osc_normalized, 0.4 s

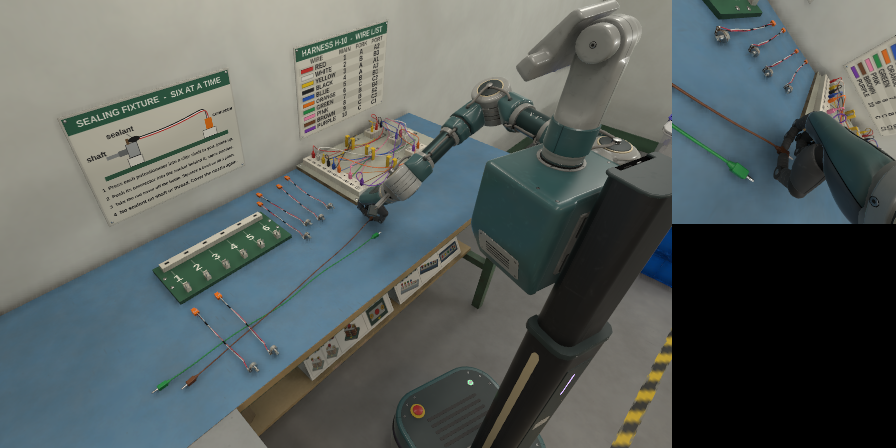R 475 107 809, 7 -19 -98, 94 34 0, 0, tips 18 36 106, 20 56 108, 7 43 65, -10 41 57, -21 40 52. Base. Camera -333 630 1608, 68 -34 -65, -45 -89 -1

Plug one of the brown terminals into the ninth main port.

[0.116, -0.290, 0.005, 0.002, -0.002, -0.031, 1.00, 0.000, 0.000, 0.000, 0.000, 0.000, 0.000, 0.000, 0.007, -0.009, 0.001, 0.003, -0.006, -0.003, 0.006, -0.005, 0.000, 0.000, 0.000]
